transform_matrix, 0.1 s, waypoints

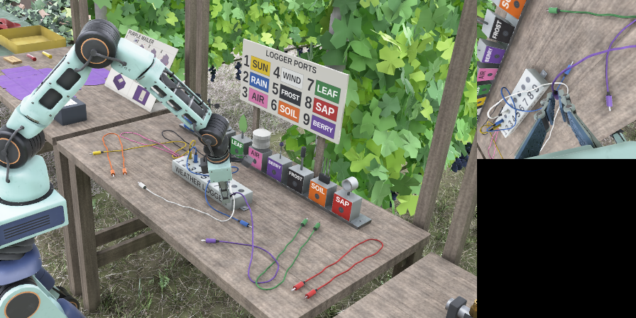R 517 -262 99, 36 20 -91, -52 -76 -38, 11. Base. Camera -388 -1300 922, 60 66 -45, 75 -66 5
matrix: 0.772 -0.524 0.360 0.517 -0.613 -0.764 0.202 -0.262 0.170 -0.377 -0.911 0.099; gripper: 0.011
base: 0.000 0.000 0.000

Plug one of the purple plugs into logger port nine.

matrix: 0.810 -0.308 0.499 0.559 -0.404 -0.910 0.094 -0.245 0.425 -0.278 -0.861 0.109; gripper: 0.000
